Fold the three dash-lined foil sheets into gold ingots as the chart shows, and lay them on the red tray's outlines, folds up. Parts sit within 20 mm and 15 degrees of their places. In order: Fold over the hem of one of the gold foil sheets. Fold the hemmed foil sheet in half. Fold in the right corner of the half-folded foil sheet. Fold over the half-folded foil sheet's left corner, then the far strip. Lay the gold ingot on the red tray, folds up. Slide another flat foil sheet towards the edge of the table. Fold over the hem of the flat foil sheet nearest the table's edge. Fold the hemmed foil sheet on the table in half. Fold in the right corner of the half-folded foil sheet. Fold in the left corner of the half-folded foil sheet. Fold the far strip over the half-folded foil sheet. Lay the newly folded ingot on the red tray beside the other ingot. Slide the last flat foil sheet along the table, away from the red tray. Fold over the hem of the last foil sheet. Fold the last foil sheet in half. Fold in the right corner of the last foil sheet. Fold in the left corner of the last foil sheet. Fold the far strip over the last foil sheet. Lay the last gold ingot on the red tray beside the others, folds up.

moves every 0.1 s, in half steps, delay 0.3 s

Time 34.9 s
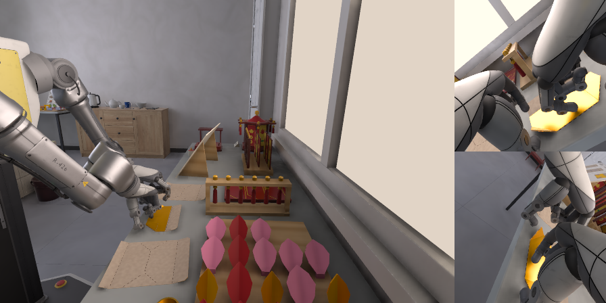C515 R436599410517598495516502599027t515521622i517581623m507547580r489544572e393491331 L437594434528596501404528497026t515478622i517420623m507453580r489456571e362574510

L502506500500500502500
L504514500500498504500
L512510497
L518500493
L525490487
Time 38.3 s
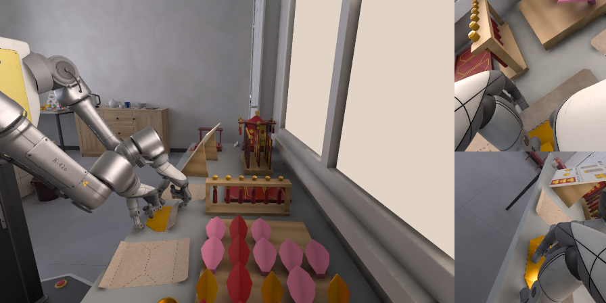C515 R436599410517598495516502599027t515521622i517580623m507547580r489544572e393491331 L450595431481598498402481491027t515479622i517420623m507453580r489456571e383573494

L454508495500500496500
L462520496502500496500
R498502496 L476526497502500496500
R501490482 L486520497
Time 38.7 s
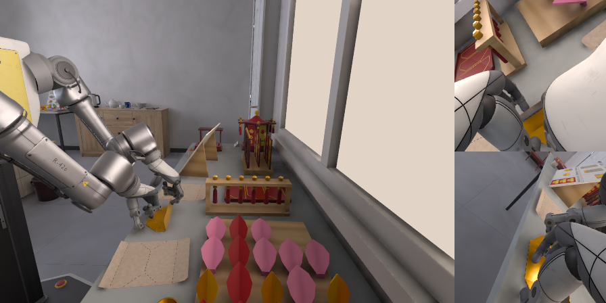C515 R436599410517598495516502599027t515521622i517580623m507547580r489544572e393491331 L442592430480598498402480491027t515479622i517420623m507453580r489456571e380574494

R508474461 L496504498e502498504
R517464441i500499500 L506488496500500498500e514494501
R524462427i500498499 L512482491502500494500
R530466420 L519488479501500490500
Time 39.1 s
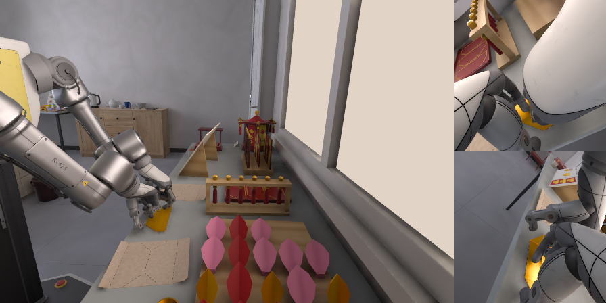C515 R436598409517598495516502599027t515521622i517582624m507547580r489544572e393490330 L437597430483599499402483491027t515479622i517420623m507453580r489456571e374576496

R530468422 L524498467501500488500
R525474439 L524504461501500488500
R516482457 L522506459501500488500
R507490478 L516508467499500490500
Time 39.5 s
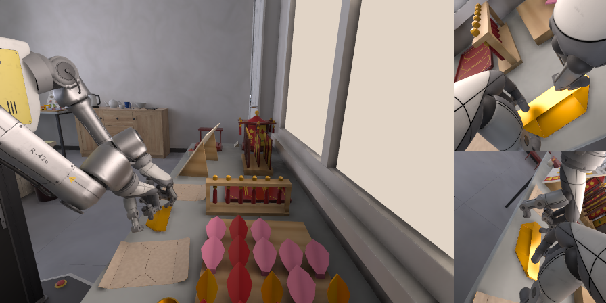C515 R442590392517598495516503599027t515521622i517580624m507547580r489544572e389482320 L440595427488599499401488491027t515479622i517420623m507453580r489456571e378575493

L511504477500500492500
L505502490
hold
hold
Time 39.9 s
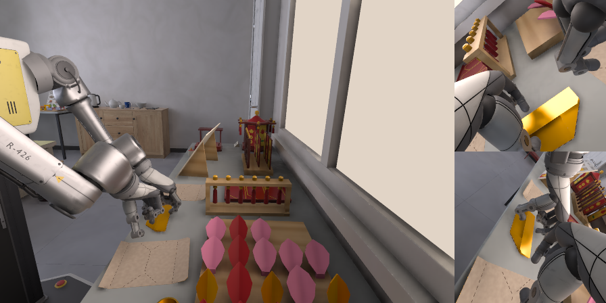C515 R445587384517598495516503599027t515521622i517580624m507547580r489544572e387480317 L445597420495600500401495491027t515479622i517420623m507453580r489456571e380576489

hold
L498504498t500497500i500503500
L498510498t501493500i501507500
L498510498t501490500i501510500
Li500504500
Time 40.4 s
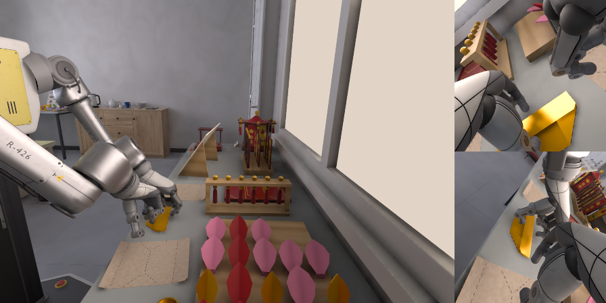C515 R445587385517598494516503599027t515521622i517580624m507547580r489544572e387480317 L446597419496600500400496491027t515479622i517420623m507453580r489456571e380576488

Lt500497499i500503499m500500499r500500499
Lt500498499i501503499m500500496r500500497
Lt500497499i501505499
Lm500500497r500500497
